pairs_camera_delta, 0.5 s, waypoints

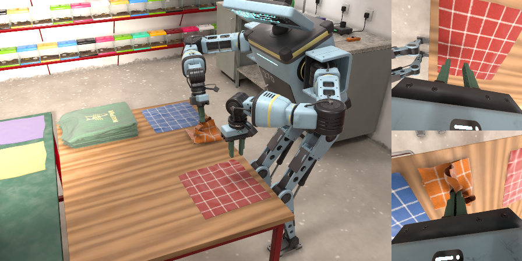R 31 -52 1725, 13 97 22, 37 16 -92, 2. L 155 86 1403, 2 86 50, -93 20 -30, 29. Base. Camera 1693, -2 -86 -50

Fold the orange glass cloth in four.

R: position x=-13 y=+11 z=+45 rotation rx=-10.3 ry=+2.4 rz=-4.0 grip=-2 | L: position x=+0 y=-1 z=+1 | base forward=+0 left=+0 turn_left=+0.0
